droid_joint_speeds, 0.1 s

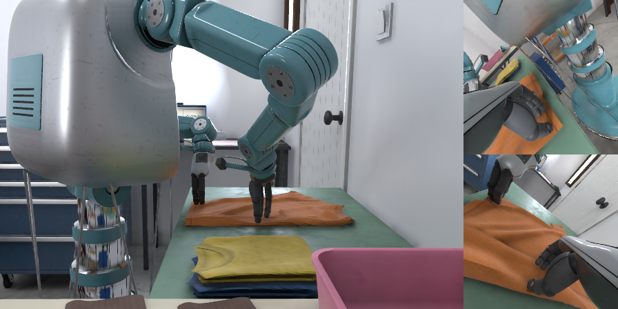R joints 0 74 -50 128 5 -36 55, 291 -271 800, 0 0 -100, 90 44 0, 32, tips 15 24 125, 21 70 125, 4 70 125. L joints 48 13 -78 87 79 -71 -70, 291 -38 797, 0 0 -100, 69 72 0, 22, tips 15 -29 124, 21 -66 125, 4 -66 125. Torso joints 347. Base. Camera -451 -872 1097, 72 68 -15, 69 -73 1

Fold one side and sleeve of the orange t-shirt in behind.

[0.00, -0.01, 0.00, -0.01, -0.01, 0.01, 0.00, 0.66, -0.001, -0.006, -0.011, 0.000, 0.000, 0.000, 0.000, 0.000, 0.000, 0.00, 0.03, 0.01, 0.00, 0.02, -0.01, -0.04, 0.77, 0.000, 0.000, 0.000, 0.000, 0.000, 0.000, 0.000, 0.000, 0.000, 0.000, 0.000, 0.000, 0.00]
